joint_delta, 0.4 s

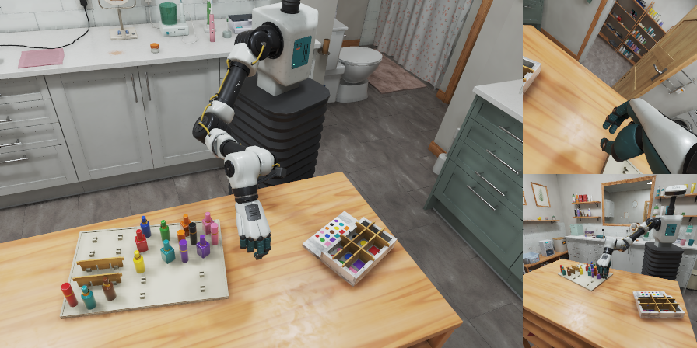R joints 24 50 84 37 -71 16, 518 -571 130, 4 -2 -100, 94 -35 4, 14, tips 15 32 124, 24 62 125, 6 62 125, -10 40 66, -22 39 59. Torso joints 386. Base. Camera 981 -1013 923, -56 52 -64, 65 76 6

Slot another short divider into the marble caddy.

R504527467561523436500t500500499i500500499m500500500r500500500l501501500 B500500500
